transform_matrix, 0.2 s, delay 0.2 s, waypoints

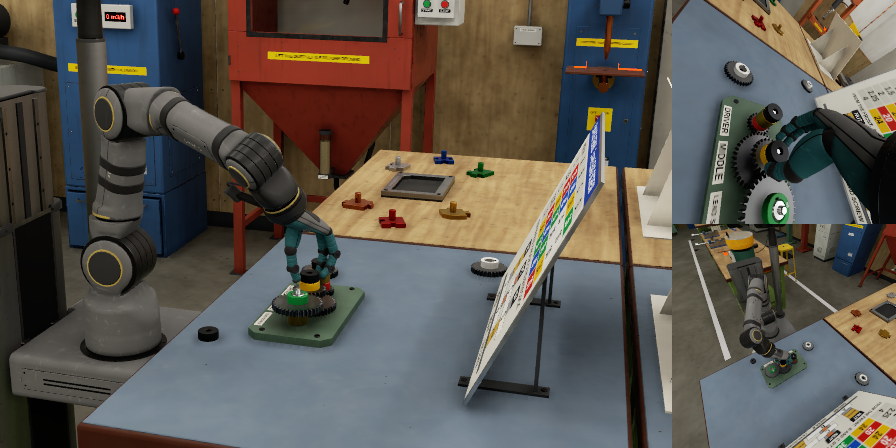R 424 -78 70, -1 -2 -100, 62 78 -2, 32, tips 12 17 104, 20 62 106, 6 62 105. Base. Camera 818 -1370 558, -25 92 -29, 96 27 1
matrix: -0.783 0.622 -0.014 0.424 0.622 0.783 -0.018 -0.078 0.000 -0.023 -1.000 0.070; gripper: 0.032; thumb: 0.012 0.017 0.104; index: 0.020 0.062 0.106; middle: 0.006 0.062 0.105
base: 0.000 0.000 0.000

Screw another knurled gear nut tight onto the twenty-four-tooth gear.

matrix: -0.986 -0.166 -0.004 0.424 -0.166 0.986 0.002 -0.077 0.003 0.002 -1.000 0.070; gripper: 0.010; thumb: 0.013 0.024 0.103; index: 0.020 0.056 0.106; middle: 0.006 0.058 0.105
